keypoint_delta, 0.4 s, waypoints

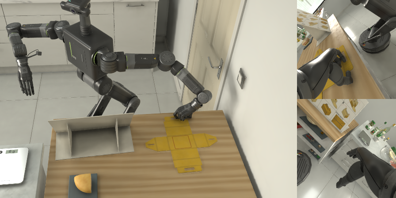R -641 1345 1492, 0 100 0, 34 0 -94, 96, tips 15 -12 123, 21 106 124, 4 106 125, -13 107 122, -28 104 102. L 274 1470 1386, 0 100 1, 99 0 12, 20, tips 17 -22 107, 17 -70 108, 6 -45 62, -10 -42 56, -22 -42 51. Base. Camera 1466, 3 69 73, 100 -5 0

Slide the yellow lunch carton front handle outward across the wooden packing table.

R500500500t500500500r500500500 L502501524486501496516501500t500493497i501508497m500500500r500500500l501501500 B500500500
